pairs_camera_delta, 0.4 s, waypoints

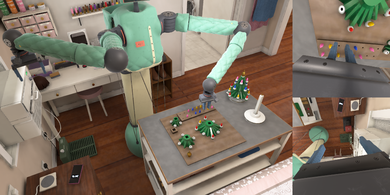R -611 -122 1123, 9 75 65, -88 37 -31, 110. L 443 73 1536, 8 76 64, -97 21 -12, 24. Base. Camera 1977, -9 -76 -65

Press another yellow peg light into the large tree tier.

R: position x=+0 y=+0 z=+0 | L: position x=+31 y=-15 z=+46 rotation rx=+1.1 ry=+8.4 rz=+7.1 | base forward=+0 left=+0 turn_left=+0.0
